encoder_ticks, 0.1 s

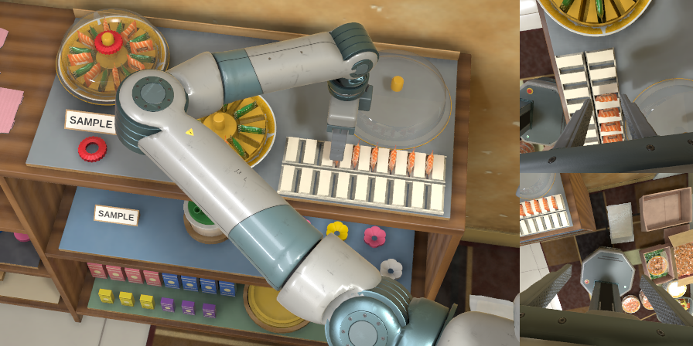R joints 114 5 -68 110 -59 103 -66, 356 65 1145, 0 0 -100, 0 -100 0, 128. L joints -49 105 45 121 96 -82 151, 459 458 893, -1 1 -100, 94 34 0, 53. Torso joints 610. Base. Camera -352 168 2213, 44 25 -86, 47 -88 -1
3341,2104,1280,3305,1381,3215,1296,128,1494,3240,2564,3420,3139,1116,3763,53,610,0,0,2048

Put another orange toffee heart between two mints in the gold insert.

3343,2104,1281,3303,1382,3217,1294,128,1490,3240,2538,3423,3122,1148,3764,53,608,0,0,2048
